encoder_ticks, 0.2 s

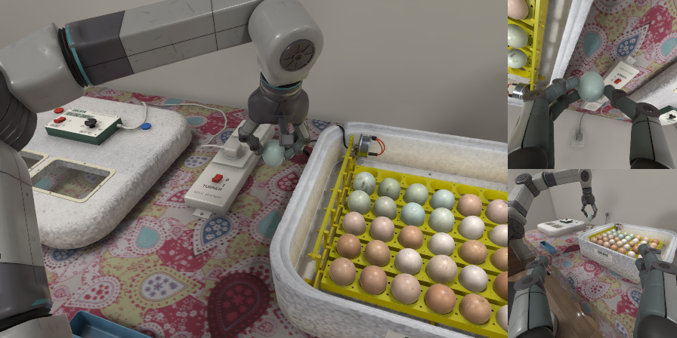R joints 67 51 -18 132 122 -54 61, 560 -55 237, 1 99 -12, 100 -1 1, 126, tips 0 -75 146, 12 74 147, -12 74 147. L joints 33 124 1 94 -75 93 163, 551 556 208, 6 33 -94, -94 32 6, 32, tips 0 24 145, 12 -26 147, -12 -24 146. Torso joints 41. Camera 320 57 598, 28 73 -62, 92 -40 -5
2806,2623,1847,3545,3432,1430,2747,126,0,-75,146,12,74,147,-12,74,147,2425,3456,2064,3121,1189,3108,3907,32,0,24,145,12,-26,147,-12,-24,146,41

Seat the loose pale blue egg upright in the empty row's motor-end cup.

2807,2623,1848,3545,3432,1429,2748,126,0,-75,146,12,74,147,-12,74,147,2252,3513,2150,3011,1233,3058,3902,17,0,16,142,12,-18,145,-12,-18,145,40
